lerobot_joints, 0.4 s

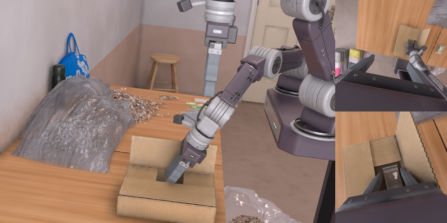R joints -56 75 48 -32 48 76, 462 226 58, 44 -6 -89, -1 -100 6, 62. L joints 33 24 60 0 97 -33, 389 401 414, 0 0 -100, 0 -100 0, 110. Torso joints 598. Camera 427 1375 685, 5 -94 -34, -99 -9 10
{"right_j1.pos": -56.3, "right_j2.pos": 75.4, "right_j3.pos": 48.4, "right_j4.pos": -32.4, "right_j5.pos": 48.4, "right_j6.pos": 76.1, "right_grip.pos": 57, "left_j1.pos": 32.8, "left_j2.pos": 23.6, "left_j3.pos": 59.8, "left_j4.pos": -0.1, "left_j5.pos": 96.7, "left_j6.pos": -32.8, "left_grip.pos": 100, "t1.pos": 598.2}

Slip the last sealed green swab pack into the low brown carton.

{"right_j1.pos": -57.8, "right_j2.pos": 68.7, "right_j3.pos": 54.9, "right_j4.pos": -32.4, "right_j5.pos": 49.2, "right_j6.pos": 77.4, "right_grip.pos": 57, "left_j1.pos": 32.8, "left_j2.pos": 23.5, "left_j3.pos": 59.8, "left_j4.pos": 0.0, "left_j5.pos": 96.7, "left_j6.pos": -32.8, "left_grip.pos": 100, "t1.pos": 598.2}
